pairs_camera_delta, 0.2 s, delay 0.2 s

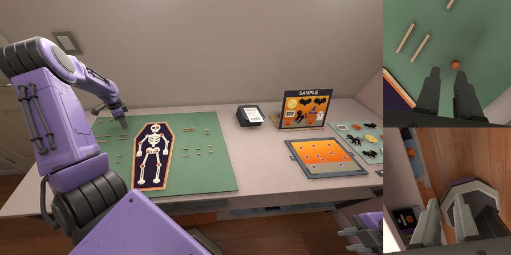R 451 322 403, -1 67 74, 6 74 -67, 22. L -369 -22 772, 0 67 74, -50 -64 58, 22. Base. Head 35 48. Camera 1413, 0 -67 -74

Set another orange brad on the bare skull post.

R: position x=+0 y=+0 z=+1 rotation rx=-0.1 ry=+0.0 rz=+0.0 | L: position x=-14 y=+2 z=+9 rotation rx=+0.0 ry=+3.1 rz=+4.3 | base forward=+0 left=+0 turn_left=+0.0
